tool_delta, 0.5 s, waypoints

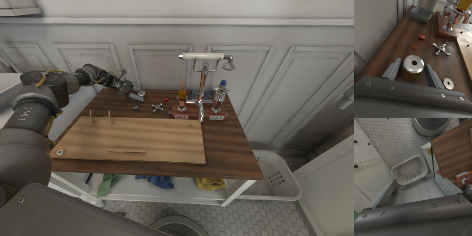R 462 185 225, 0 100 0, -96 0 28, 110. L -217 428 639, 85 53 3, 4 0 -100, 63. Base. Head 16 44. Camera 456, 0 70 72, 100 0 0

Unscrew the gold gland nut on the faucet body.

R500500500 L609514457486499509500 B500500500
